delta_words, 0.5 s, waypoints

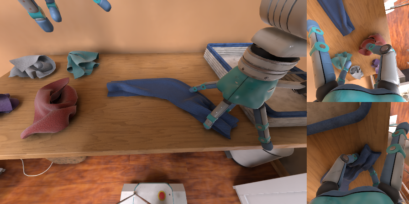R 165 222 155, 0 100 1, -82 1 -57, 38, tips 0 -6 123, 94 0 110, 0 46 123, -96 0 108. L -174 42 230, 1 100 0, 35 0 -94, 55, tips 0 34 123, 95 0 110, 0 -34 123, -94 0 110. Base. Head 0 48. Camera 234, 0 74 67, 100 0 0

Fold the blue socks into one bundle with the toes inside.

R left 1 down 3 near 1 tipaway 0 close 38t500522485i499500500m500466491r502500502 L right 0 close 1t500501500i502500498m500500500r498500498 B500500500 E500500
